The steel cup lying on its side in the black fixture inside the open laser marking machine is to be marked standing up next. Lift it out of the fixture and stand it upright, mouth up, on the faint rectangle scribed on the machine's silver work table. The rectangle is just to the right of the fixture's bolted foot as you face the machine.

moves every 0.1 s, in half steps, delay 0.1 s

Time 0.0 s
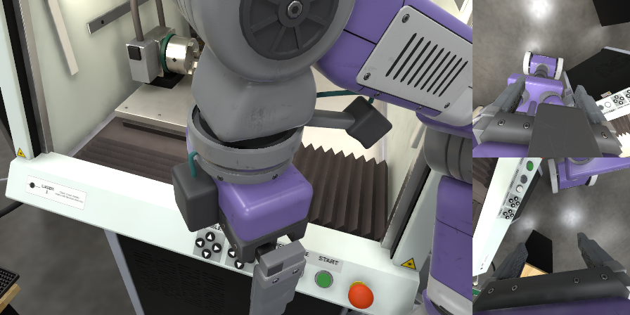C541 R498569291500600500545500411094e558548313 L511580230500600500455500590094e576551209

hold
L500498500
R500502500 L500494500
Re508488502 L500490500e500488500
Re511478505 L500484500e502478499
Re513474506 L500478500e502474499
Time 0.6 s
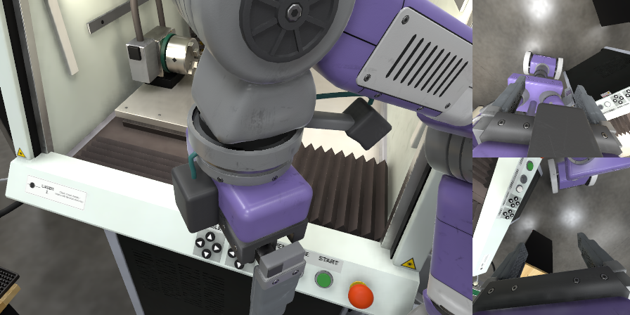C541 R498569291500600500545500410094e559547313 L511579230500600500455500590094e576551209

Re513472506 L500474500e500474500
Re515468506 L500470500e500468500
Re515464506 L500466500e500464500
Re515462504 L500462500e500462500
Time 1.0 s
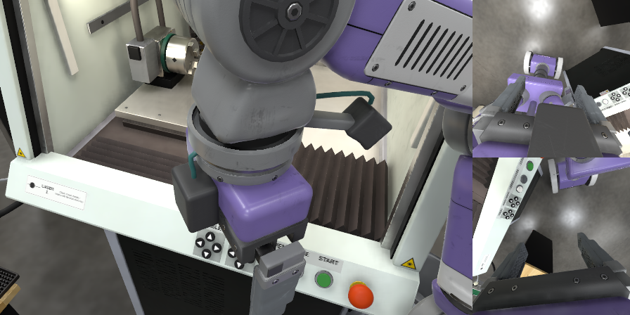C541 R497569291500600500545500411094e563539315 L511572230500600500455500590094e576543209

Re515460504 L500460500e500460500
Re513458506 L500458500e500458500
Re513458506 L500458500e500458500
Re512458503 L500456500e500458500
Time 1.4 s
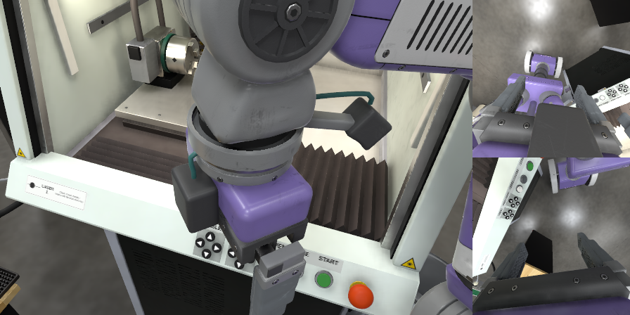C541 R498569291500600500545500410094e566530316 L511563230500600500455500590094e576534209

Re510458503 L500456500e500458500
Re510458503 L500458500e500458500
Re508458502 L500460500e500458500
Re506460502 L500462500e502458499
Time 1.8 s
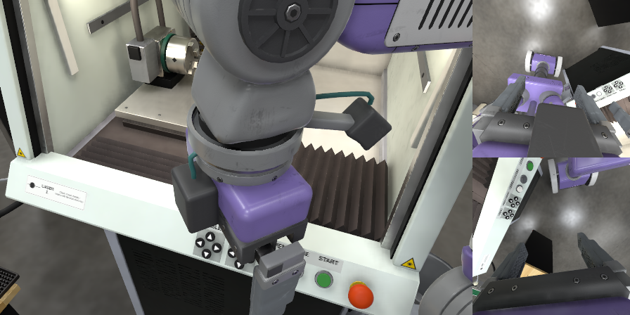C541 R498569291500600500545500410094e567521316 L511554230500600500455500590094e576525209

Re503462503 L500466500e502462499
Re503468503 L500470500e501468498
R500498500e502474501 L500474500e500474500
Re502478501 L500478500e500478500
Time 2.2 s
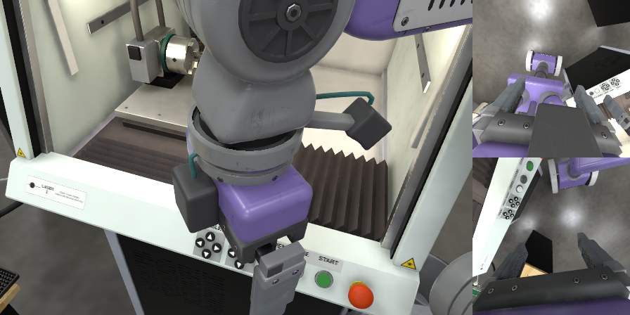C541 R498569291500600500545500410094e568515316 L511547230500600500455500590094e576519209

L500482500e500484500
L500488500e500488500
L500494500
hold
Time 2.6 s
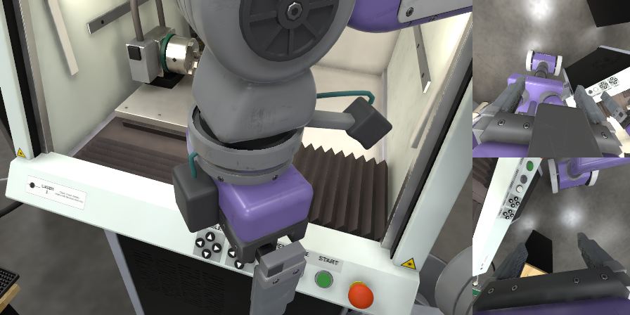C541 R498569291500600500545500411094e568511317 L511544230500600500455500590094e577515209

hold
hold
R493502517502498501500
R485508537504496501500
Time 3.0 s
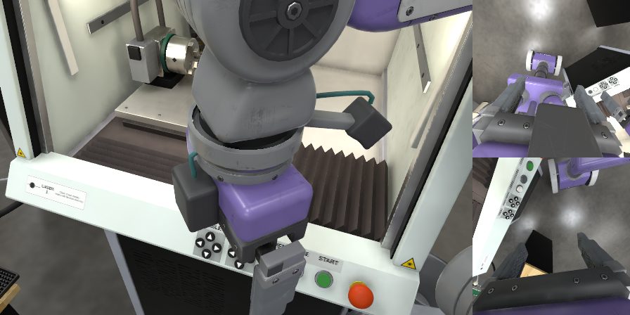C541 R497569293500600501545501411094e568512317 L511543230500600500455500590094e577515209

R475516566507494504500
R469520589509490505500
R467522601511488505500
R469522601510488507500
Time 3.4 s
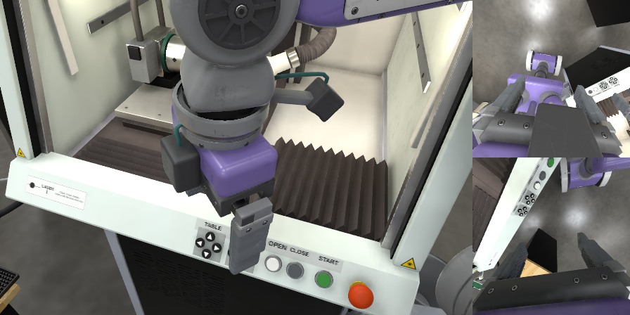C541 R491573310497600506551507414094e567512317 L511543230500600500455500590094e577515209

R473522603512490508500
R477522604512490508500
R481522605513488506500
R483522605513488506500
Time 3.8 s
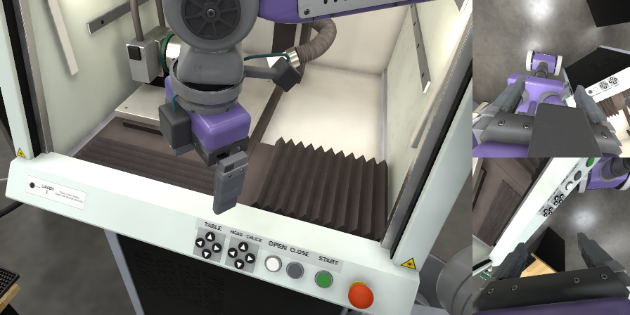C541 R486578332491599514557517420094e565512318 L511543230500600500455500590094e577515209

R485522606512488508500
R489522605512488508500
R493522606512488508500
R493522606512488508500
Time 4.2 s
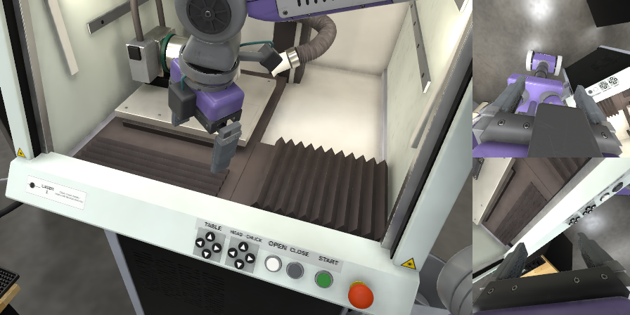C541 R483583355485596521563526427094e562513318 L511543230500600500455500590094e577515209

R495522605512488508500
R497522605514488508500
R499520606514486508500
R501520606514486508500
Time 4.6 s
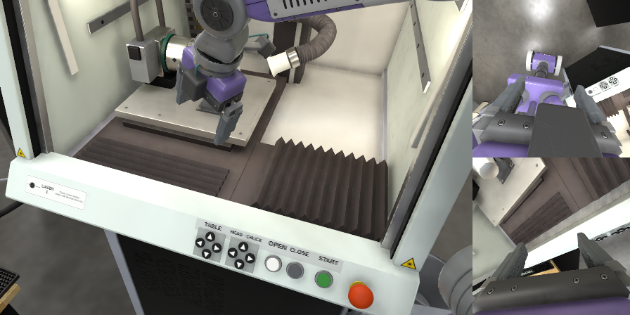C541 R482587378477593529568536436094e556515320 L511543230500600500455500590094e577515209

R504520605514486508500
R506520605514486508500
R507518606516486509500
R507518606516484509500
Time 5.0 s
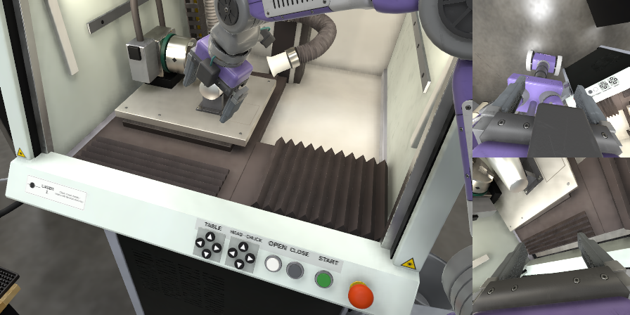C541 R483592400469588535572546448094e546519323 L511543230500600500455500590094e577515209

R508518604516482509500
R508518604518482511500
R508516604520482512500
R508514598520480512500
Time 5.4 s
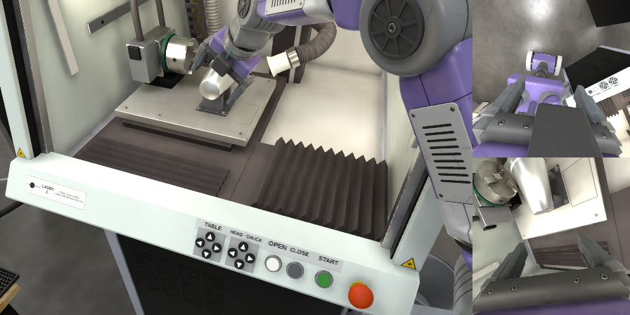C541 R485595423459581541575556465094e540527333 L511543230500600500455500590094e577515209

R505510572516484511500
R500506544512490508500
R497500518507494506500
hold
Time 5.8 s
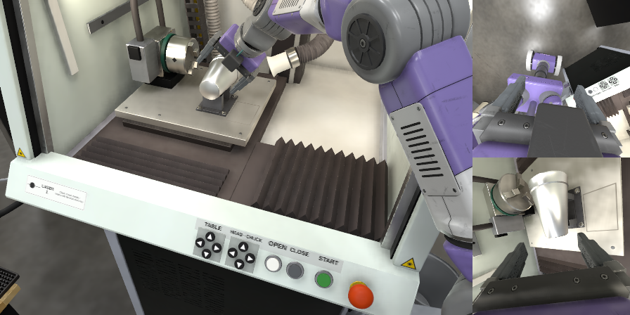C541 R486597434451575544575562476094e540533340 L511543230500600500455500590094e577515209

hold
hold
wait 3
R498500499
hold
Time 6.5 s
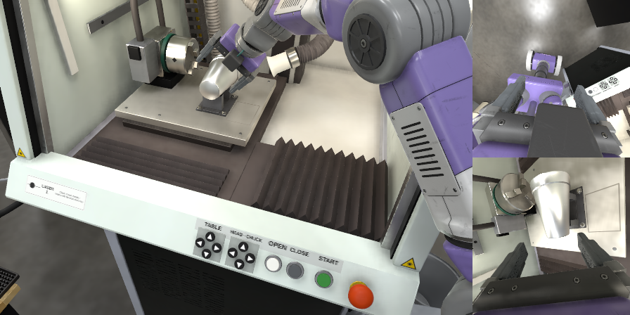C541 R486597434450575544574563477094e540533340 L511543230500600500455500590094e576515209

hold
hold
R505506512499502498500
R509512527499502496500
R511524543500502494500
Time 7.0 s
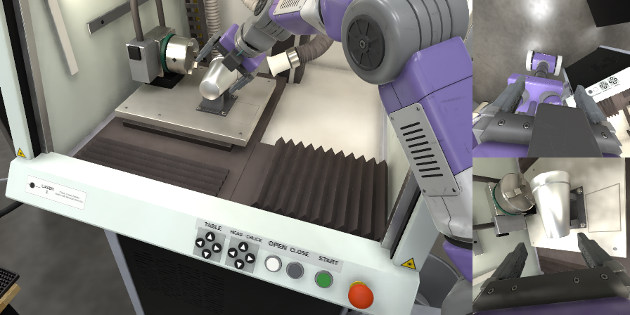C541 R486598435451575544574562476094e539535342 L511543229500600500455500590094e577515209

R508534554502504492500
R497544553502504494500
R489548547501502496500
R486544535
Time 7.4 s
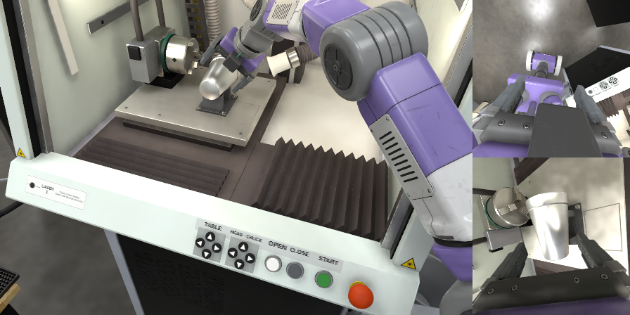C541 R487604445456577546577559475094e536544348 L511543230500600500455500590094e577515209

R484536527
R487524517
R490516512
hold
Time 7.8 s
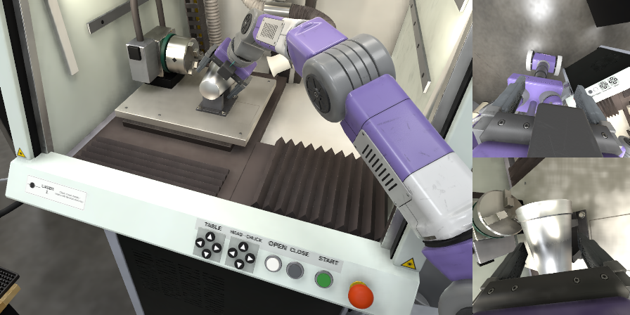C541 R484612451456577546577558475094e534557355 L511543230500600500455500590094e577515209

hold
hold
R500500500500500500474
hold
hold
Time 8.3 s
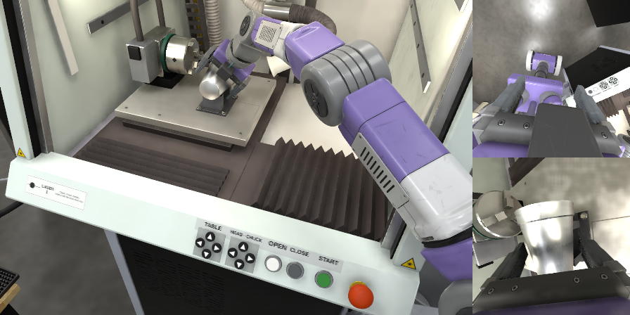C541 R483613452456577546577559475094e534558355 L511543230500600500455500590094e576515209

hold
hold
hold
hold
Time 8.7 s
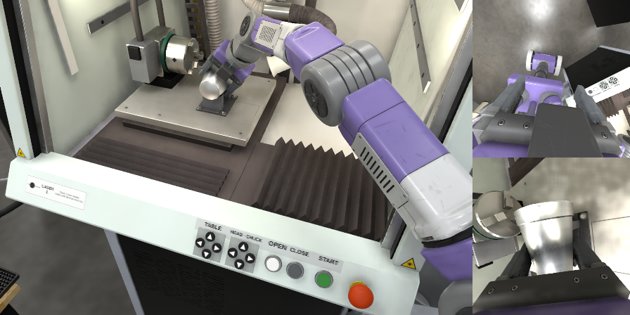C541 R483613452456577546577559475072e534558355 L511543230500600500455500590094e576515209

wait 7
R506484493502500499500
R512470487507502496500
R516460486518502488500
R521464485526502482500
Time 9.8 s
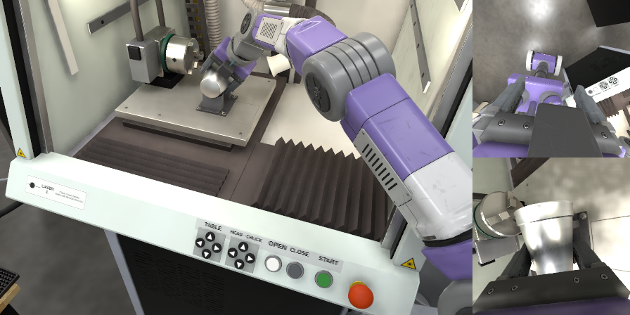C541 R485609450458576549578558476072e534550350 L511543230500600500455500590094e576515209

R522468488529502479500
R522474489531504480500
R521478491531504480500
R521482491531504480500
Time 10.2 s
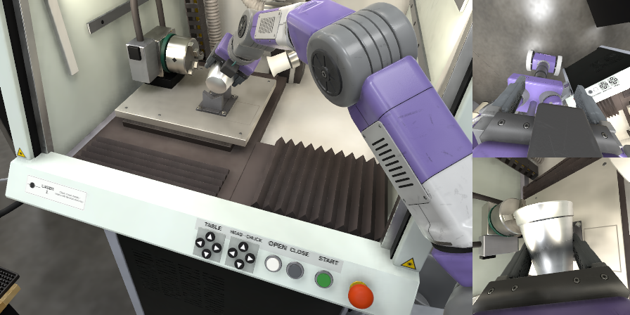C541 R490603448470569566586550487072e531539340 L511543230500600500455500590094e576515209

R523486492531504480500
R523492494531502480500
R520496495531502480500
R519500497531504480500
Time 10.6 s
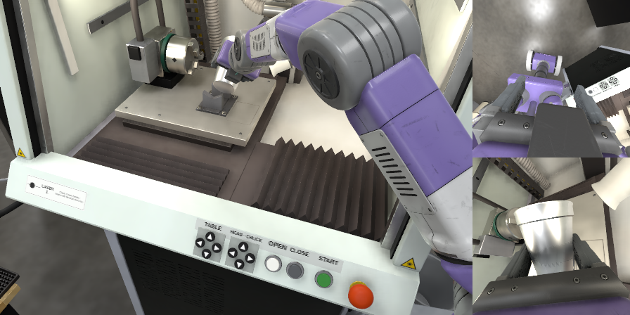C541 R495600446481555581592539496072e525538332 L511543230500600500455500590094e576515209

R519502499531504480500
R519504499531502480500
R518508501531502480500
R518512503531504480500e444562478
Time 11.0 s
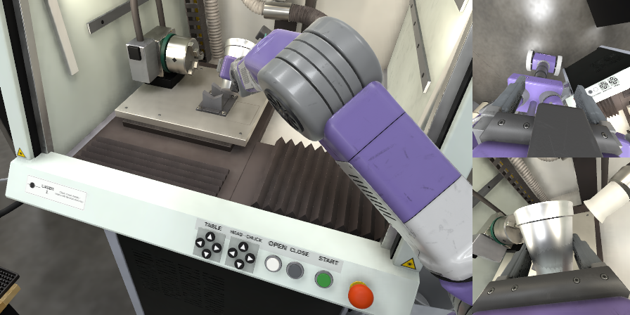C541 R499601446489538592597525501072e513546325 L511543230500600500455500590094e577515209

R517514507531504480500
R514516508531504480500
R514518508531504480500
R512520510530502481500
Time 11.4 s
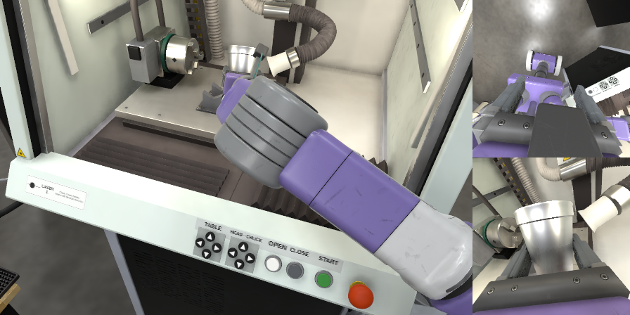C541 R502604447496517598600509503072e502563322 L511543230500600500455500590094e577515209

R507520510523502486500e471600492
R506518508513502491500e482580497
R503510503
R502502501502500501500
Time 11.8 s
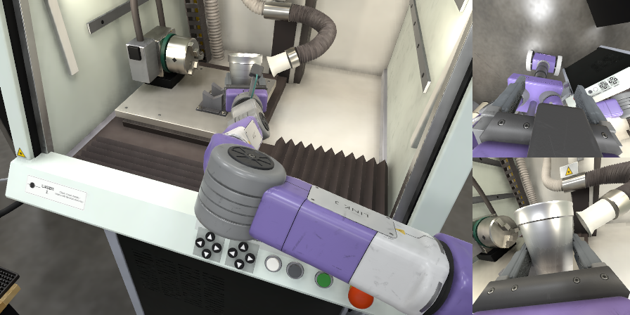C541 R503608449498503600600500502072e498579321 L511543230500600500455500590094e577515209

hold
hold
R500512500
R500522500501500498500
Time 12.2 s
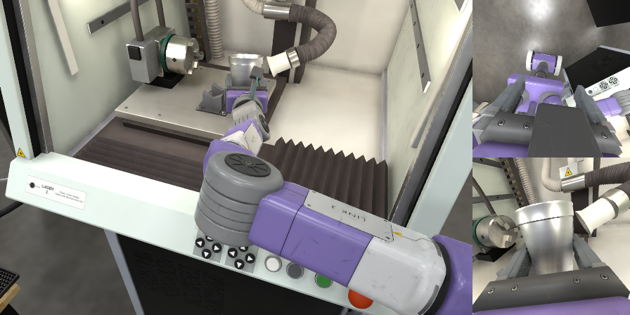C541 R503608449498503600600500502072e498579321 L511543230500600500455500590094e577515209

R500524500
R500518500
R499512498
R500510492
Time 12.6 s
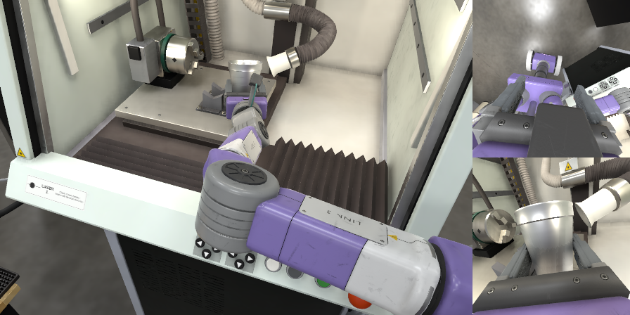C541 R503612449498502600600500502072e498584321 L511543230500600500455500590094e577515209

R501508482
R501508473
R499510473
R498508479498500499513
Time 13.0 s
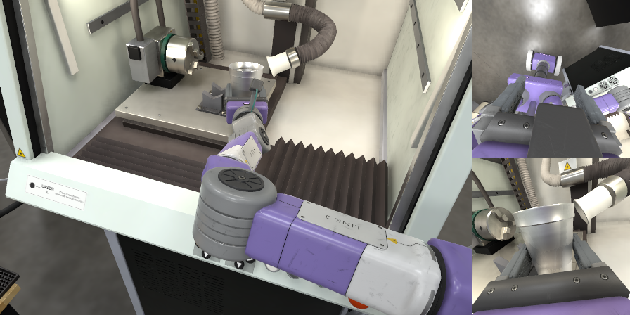C541 R504614445498502600600499502072e496584317 L511543229500600500455500590094e577515209

R499504489
hold
R500500500
hold
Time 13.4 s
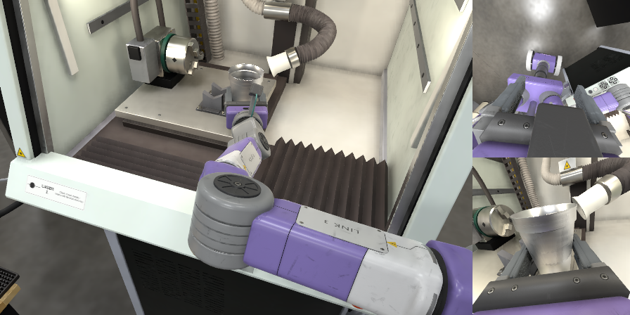C541 R503614443498503600600499502074e496584316 L511543230500600500455500590094e576515209

hold
hold
hold
hold
R500496484
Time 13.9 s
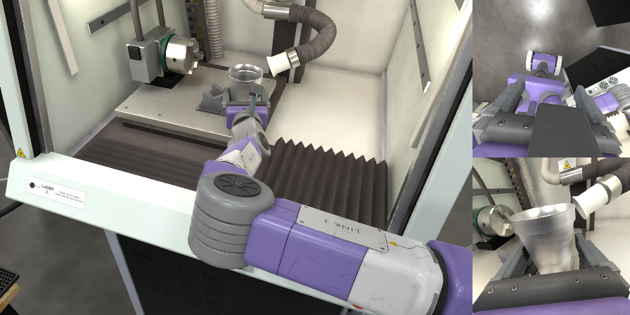C541 R503614443498503600600499502086e496583316 L511543230500600500455500590094e577515209

R500488463
R501472438
R501456423e492440433
R502440418
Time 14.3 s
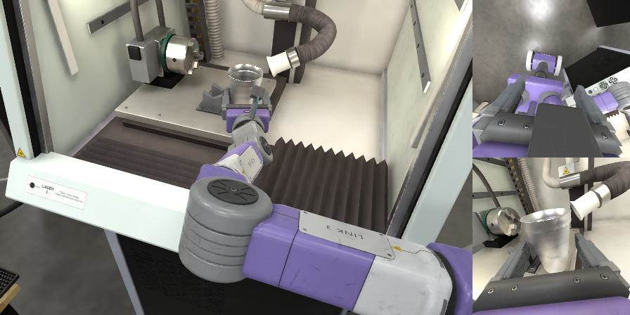C541 R504610433497503600600499503086e494579309 L511543230500600500455500590094e576515209

R503426422
R503420432
R501422444
R501450467
